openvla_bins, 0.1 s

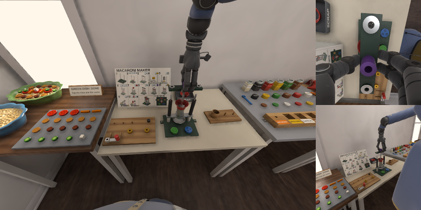R 143 -97 547, 0 74 67, 5 67 -74, 30, tips 0 -26 176, 15 26 178, -15 26 178. Head 8 42. Camera 586, 0 -74 -67

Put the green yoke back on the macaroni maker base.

128 129 129 128 128 128 27 128 128 128 128 128 128 128 128 128 128 128
